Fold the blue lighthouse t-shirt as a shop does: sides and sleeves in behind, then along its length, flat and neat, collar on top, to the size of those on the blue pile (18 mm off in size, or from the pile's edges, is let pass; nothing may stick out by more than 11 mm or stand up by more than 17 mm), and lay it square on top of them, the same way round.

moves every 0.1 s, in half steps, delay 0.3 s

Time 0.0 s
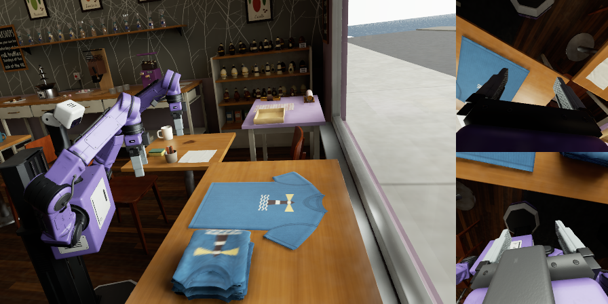C521 R416599491500600500514500401094e371585433 L438593572500600500486500599094e369582589

hold
R500496500 L500496500
R500488500e500488500 L500488500e500488500
R500476500e500476500 L500478500e500476500
R500464500e501462499 L500462500e499458501
R500452500e500452500 L500450500e501452499
R500440500e497442503 L500438500e509452495
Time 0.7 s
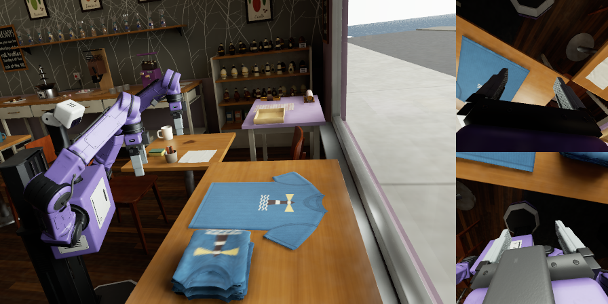C521 R416598491500600500514500401094e370585433 L439592572500600500486500599094e369582589

R500434500e496438507 L500434500e509452492
R500434500e496438504 L500436500e506450494
R499436501e497440503 L500436500e502444496
R499440501e499442501 L500440500e500444500
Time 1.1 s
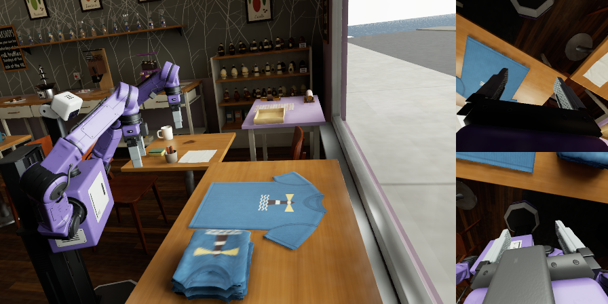C521 R416588491500600500514500401094e370574434 L438582571500600500486500599094e370573589

R499442501e500444500 L500442500e500442500
R500444500e500444500 L500444500e500444500
R500444500e500446500 L500444500e500444500
R500446500e500446500 L500444500e500444500
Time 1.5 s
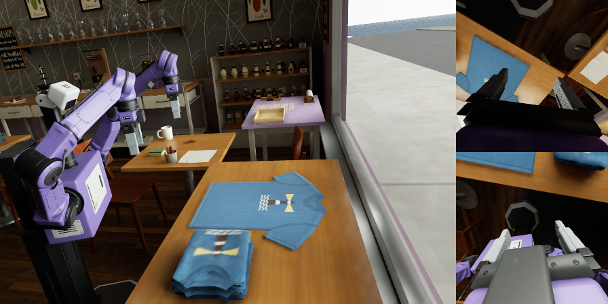C521 R416578491500600500514500401094e370564434 L438572571500600500486500599094e370563588

R500442500e499444501 L500440500e499444499
R500444500e500444500 L500442500e500444500
R500442500e500444500 L500442500e500444500
R500442500e500444500 L500442500e500444500
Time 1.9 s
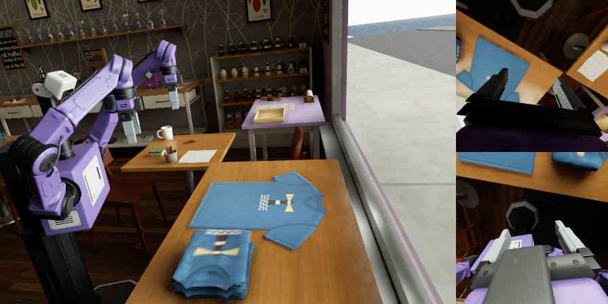C521 R416570491500600500514500401094e370557434 L438563571500600500486500599094e370556588

R500442500e500444500 L501442501e500444500
R500442500e500442500 L500440500e500442500
R497446500e500444497 L500444500e501444504
R497454500e504450493 L500454500e494440508
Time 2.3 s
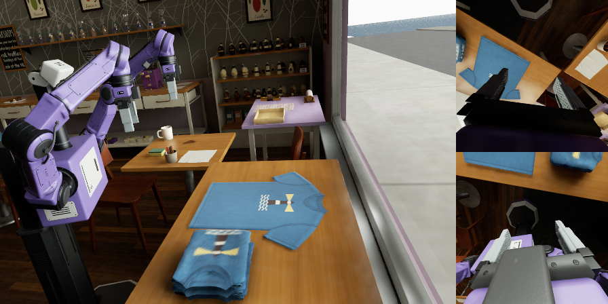C521 R416560491500600500514500401094e370547434 L438554571500600500486500599094e370546588

R499466501e506462492 L500466500e493448510
R500480500 L500480500e491466505
hold
hold
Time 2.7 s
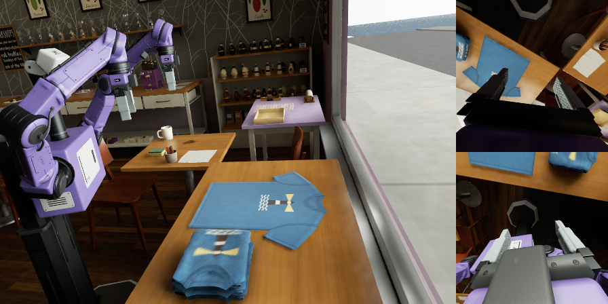C521 R416551491500600500514500401094e370538434 L438545571500600500486500599094e370536589

hold
hold
B502500500
B509500500
L501500501 B521500500
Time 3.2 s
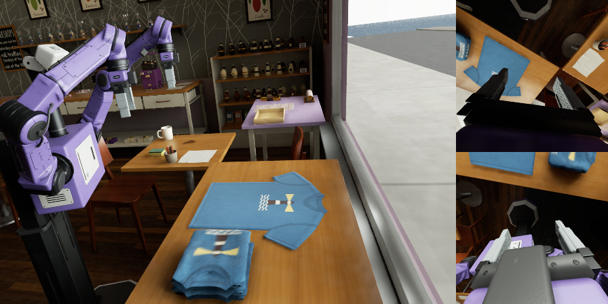C521 R416549491500600500514500401094e371535433 L438543571500600500486500599094e369532589

B535500499
B547500499
B556500499
B562500499
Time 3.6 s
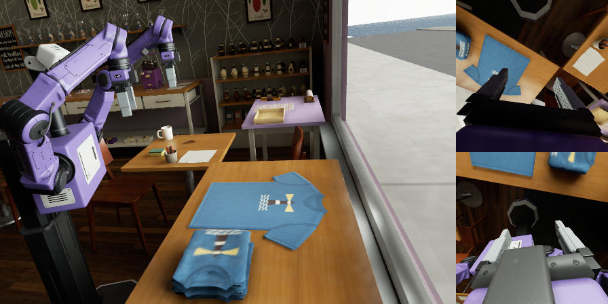C521 R418549491501600500514500401094e374535434 L441542572501600500486500599094e373532590

B565500499
B564500499
B560500499
B553500499
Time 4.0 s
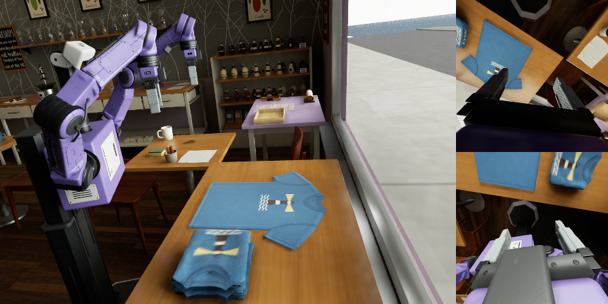C521 R445549494500600500514500401094e403535437 L468543575500600500487500599094e402532594

R497498500 B543500499
B531500499
B517500499
B507500496
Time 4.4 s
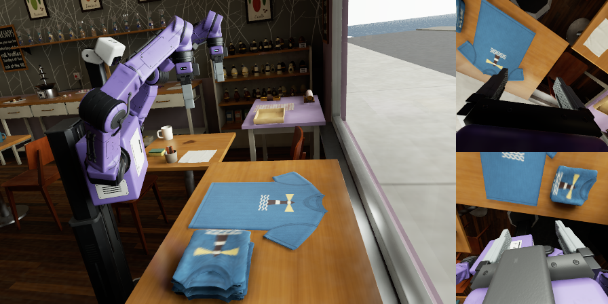C521 R467550497500600500513500401094e421535440 L490543578500600500487500599094e420532596

B508500484
B516499467
R504502496 L507502496 B524499450
B530498439
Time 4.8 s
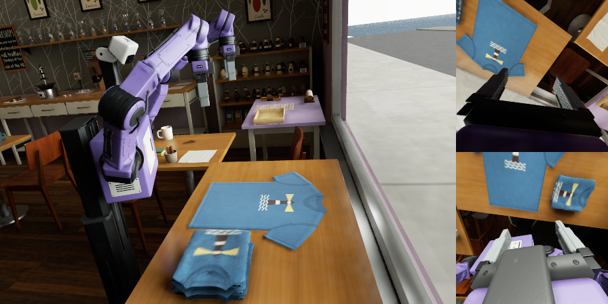C521 R475549498500600500513500401094e429535440 L499543578500600500488500599094e431532596

L510504493 B534498433
B534498432
B531498438
B526498447
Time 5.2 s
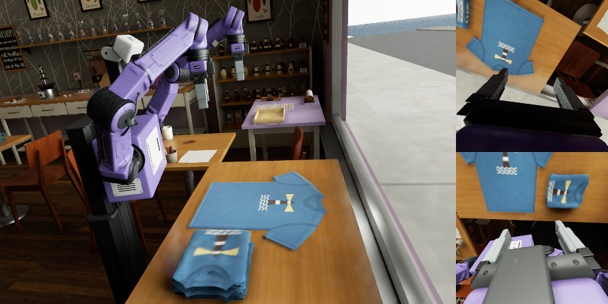C521 R478549486500600500500500400094e425535435 L512543563500600500500500600094e445532590

B519499462
B510499481
R497498506 L496498507
hold
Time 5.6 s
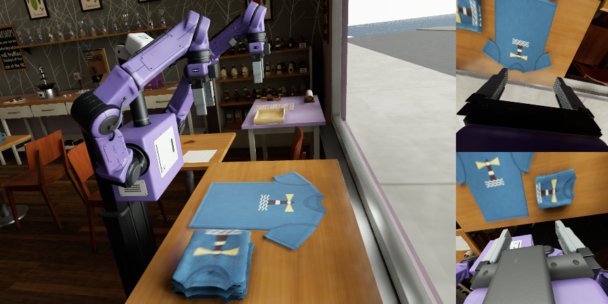C521 R480549469500600500482500402094e418535429 L527543538500600500518500598094e467532577

hold
hold
hold
B500500499
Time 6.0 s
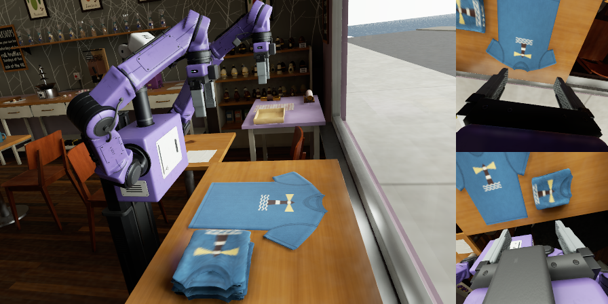C521 R480549466500600500479500402094e417535428 L529543534500600500522500598094e470532574

B499500490
B497500475
B494500457
R494500494 L496498493 B492500443
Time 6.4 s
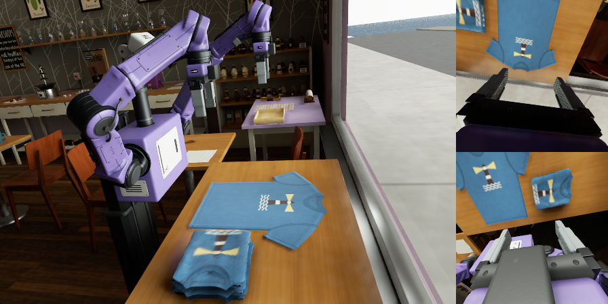C521 R480549466500600500479500402094e417535428 L529543534500600500522500598094e470532575

B491501433
B491501428
B491501429
B491501433
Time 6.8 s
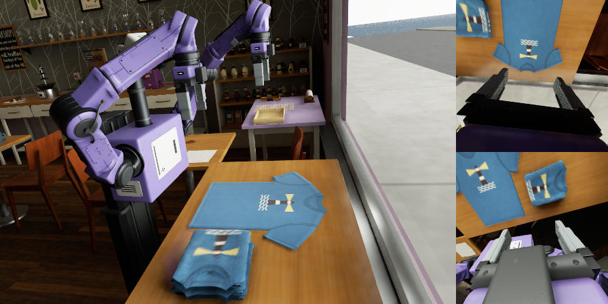C521 R470549459500600500468500405094e403535427 L526543521500600500532500595094e472532568

B492500442
B493500454
B495500470
L503500503
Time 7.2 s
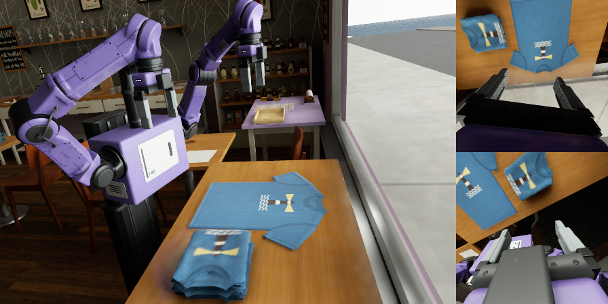C521 R446549446500600500448500415094e372535432 L515543494500600500552500585094e473532551

R506500503 L506500506
hold
hold
hold
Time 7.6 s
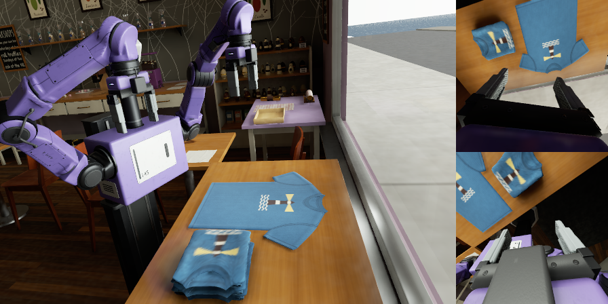C521 R437549444501600500442500419094e365535434 L509543486501600500559499581094e472532547

hold
hold
hold
hold
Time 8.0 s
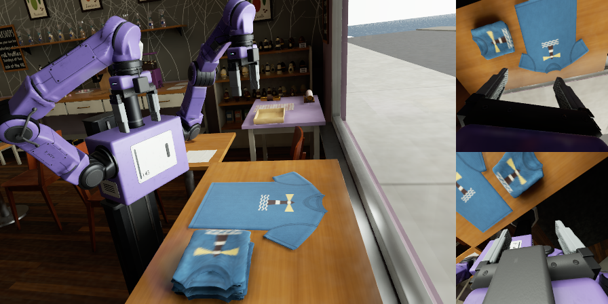C521 R439549444500600500442500419094e366535434 L511543487500600500558500581094e472532548

R501502504500500500462 L503504500500502500462
R501506504 L506506500500506500500
R503508509500498500500 L508510500500508500500
R505512511 L513514502500512500500
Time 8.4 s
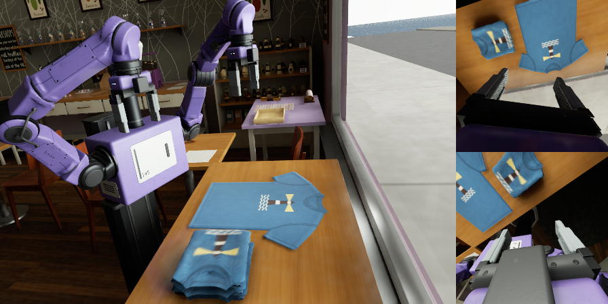C521 R439549444500600500442500419094e366535434 L511543487500600500558500581094e472532548

R507514516 L516518502500514500500
R507518519500498500500 L518522502500518500500
R508522523500496500500 L523528500500522500500
R508526526 L525532501500526500500
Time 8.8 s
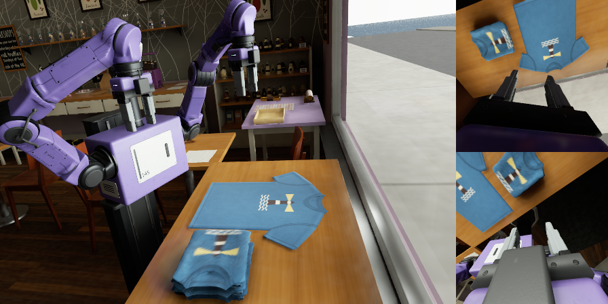C521 R439551445500600500443500418056e366536433 L512544487500600500562500579056e473532549

R511532531500496500500 L531538501500530500500
R512536533500496500500 L535542502499534499500
R513540537500494500500e516516482 L538548502499538499500
R513544540500494500500 L540552501499540499500
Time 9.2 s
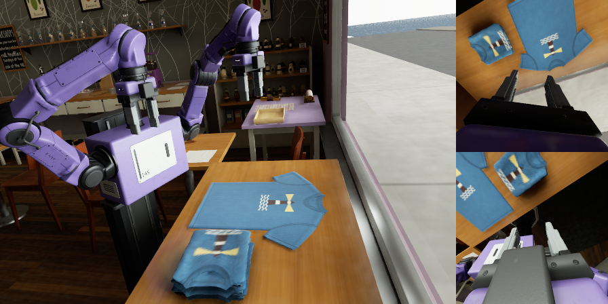C521 R440555449500600500444500417056e367537431 L516550488500600500572500569056e476532551

R515546541501494499500 L541554499500542500500
R515548541501494499500 L542556501500544500500
R515550541501492499500 L542558501500544500500
R513550543500492500500 L540558501500544500500
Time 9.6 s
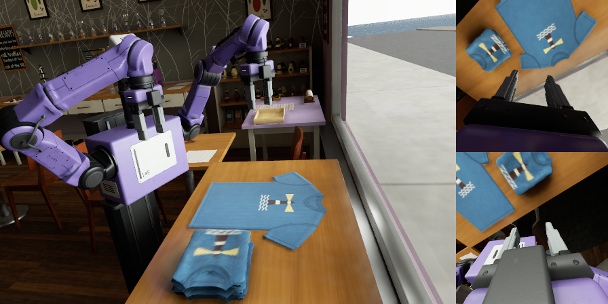C521 R443562456500600499447500415056e370539429 L522558488500600500586500552056e480533554

R513550543500492500500e526512489 L540558501500544500500
R513550543500494500500e529512489 L537558501500546500500
R513552543501494501500 L537558501499546499500
R512552541500494500500 L537558501499546499500
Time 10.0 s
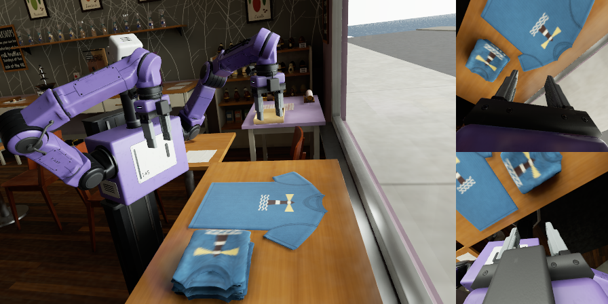C521 R445570463500600500450500413056e374541427 L529568488500600500596500528056e485536555

R512552541501494499500 L537556501499544499500e535528511
R510550540501494499500 L534556501500544500500
R510552540501494499500 L533556499500544500500
R512552538500494500500 L533558499500546500500
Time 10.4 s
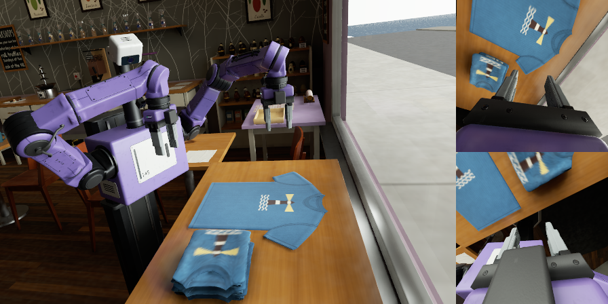C521 R447579470500600500453499412056e379542426 L536578488500600500600500501056e491540557

R511554537500492500500e535512497 L531558501500546500500
R509552538e538512497 L530558499499544499500
R509552538501492501500 L527558499499544499500
R509552538 L527558499499544499500
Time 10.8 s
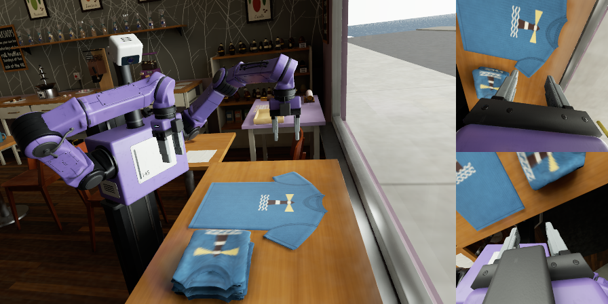C521 R449587475500600500456500410056e382543426 L540586488500600500598500478056e495544557

R508554537501494499500 L525558501500546500500
R509554536501494499500 L524558499500546500500
R506554536501492499500e538516502 L524556499500544500500
R508554534500492500500e541516502 L523556498499544499500
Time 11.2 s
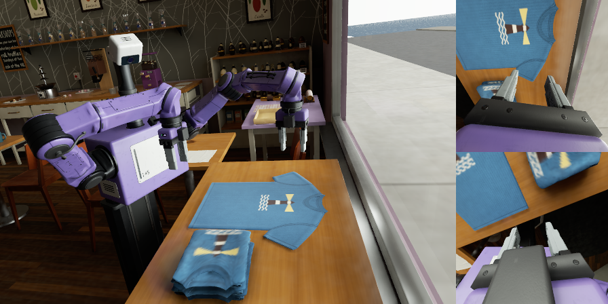C521 R451596482499600500460499408056e389545426 L545596488500600500589500454056e499549558

R506556536500492500500e541516505 L524558499499544499500
R508556534500492500500e541514508 L524558499499546499500
R506556536501492499500e541516508 L523558500500544500500
R505556534501492499500e541518508 L521556499501544499500
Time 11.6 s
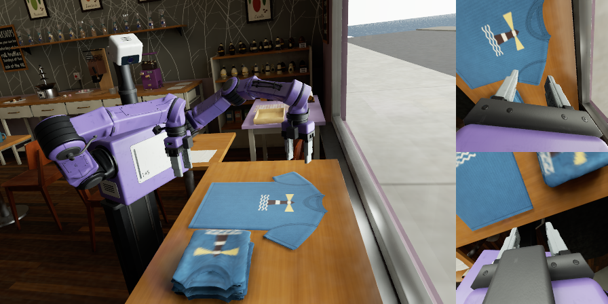C521 R452605488500600500464500407056e395547426 L549606488500600500573500432056e503554557

R506556533501494499500e542520509 L520556498501544499500
R505558531500494500500e542520512 L518558499500546500500
R505558531500494500500e544520514 L518558499499546499500
R504558533500492500500e542520515 L520558500499544499500
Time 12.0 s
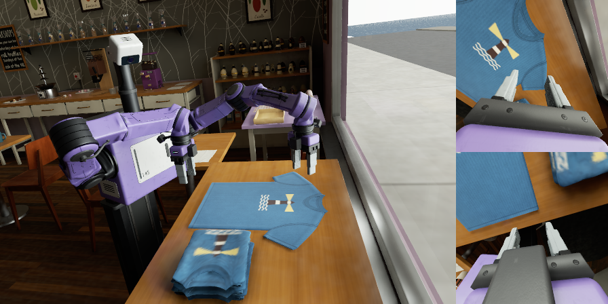C521 R453615494500600500468500405056e402549428 L553616488500600500553500415056e506560557

R505556531501492499500e541522514 L518556499499544499500
R504556530501492499500e539524515 L516554499500542500500
R504552527501494499500e536524515 L514550497500540500500
R502550526500494500500e535522516 L513548499500538500500
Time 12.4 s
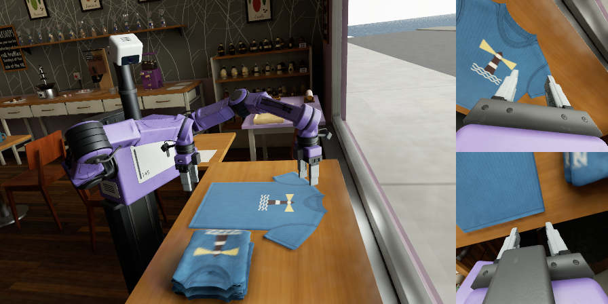C521 R454625499499600500471500404056e410553430 L557625487500600500528500404056e509566556

R502544523500494500500e531520515 L510544499500534500500
R501540521e527518513 L507538499499530499500
R502534517501496499500e522516512 L507532499499526499500
R500530514e518516507 L504528499500522500500
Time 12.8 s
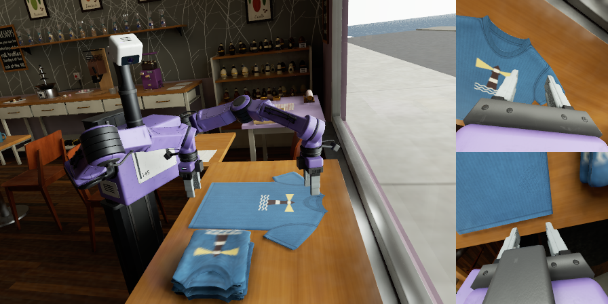C521 R455635505499600500476500403056e418557434 L559635487500600500502500400056e510574554

R501524510500496500500 L504522499500518500500
R500520508 L504518499500514500500
R501514507 L503514500500510500500
R500510506 L503510500500508500500
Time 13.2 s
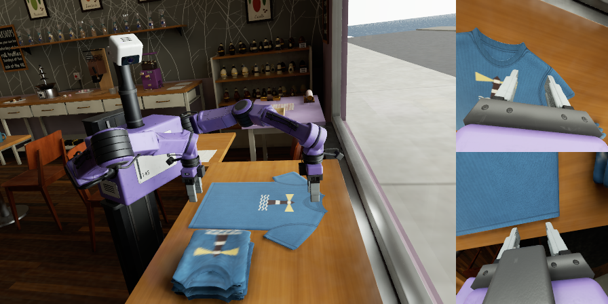C521 R455640507500600500478500402056e421559435 L561640487500600500488500401056e511576554

hold
hold
hold
R500504500 L499504499
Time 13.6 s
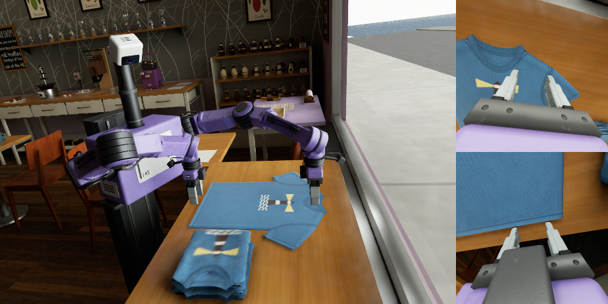C521 R455643509499600500479500402056e423561436 L561643487500600500481500402056e511578553

R500508500 L499508499
R500516500 L499516499
R500522500 L500522500
R499528499 L500528500
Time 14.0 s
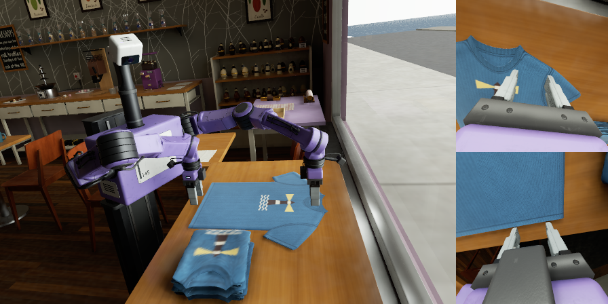C521 R455644509499600500479500402056e423561436 L561644487500600500480500402056e511578553

R499530499e509520497 L501530499
R500532497e509522497 L501532499
R500532497e509522497 L500532497
R500534497e510520499 L499534499
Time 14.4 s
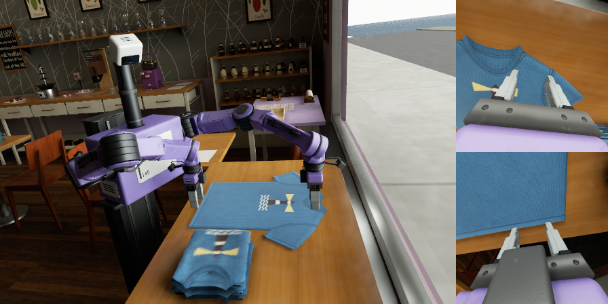C521 R455647509499600500479500402056e424562437 L561648487500600500480500402056e511580553

R500532500 L500532497
R499532499 L499534499
R499532499 L500534497
R499532499 L500530497
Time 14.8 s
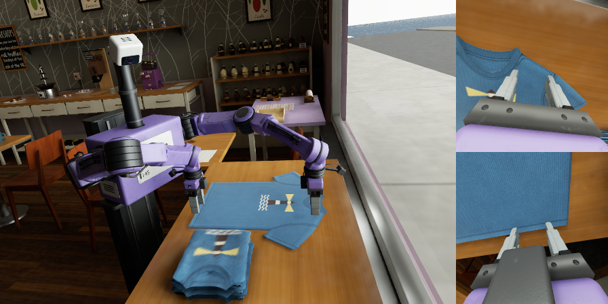C521 R455654508499600500479500402056e426567437 L561654486500600500480500402056e511583551

R499530499 L501528499
R499522499 L500522500
R500514500 L500516500
R500508500
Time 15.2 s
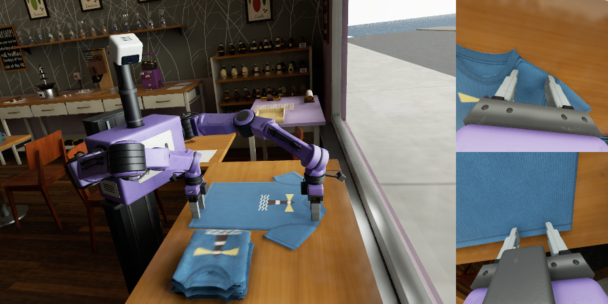C521 R455659508499600500479500402056e427569437 L561659486499600500480500402056e510586550

hold
hold
R500506500500500500497 L500506500500500500497
R500504500 L500504500
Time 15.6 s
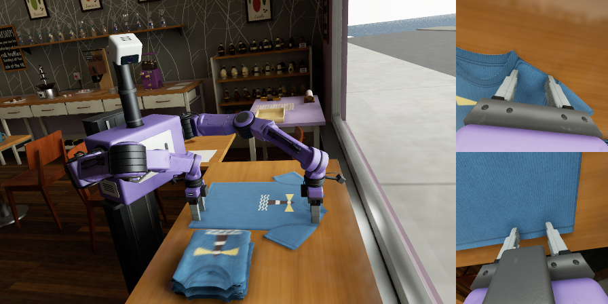C521 R455660508500600500479500402056e428570437 L561660486500600500480500402056e510587550

R501504499500500500497e500508497 L500504500500500500497
hold
R500504497500500500497 L500504500500500500497
hold
R500504500500500500497 L500504500499500501497
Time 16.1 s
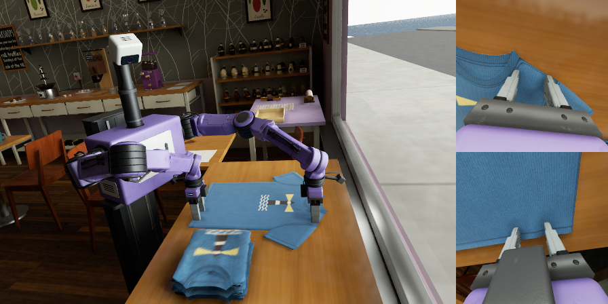C521 R455660508500600500479500402051e428570437 L561660486500600500480500402051e510587550

hold
R500504500500500500497 L500504500500500500497
hold
R500504497500500500497 L500504500500500500497
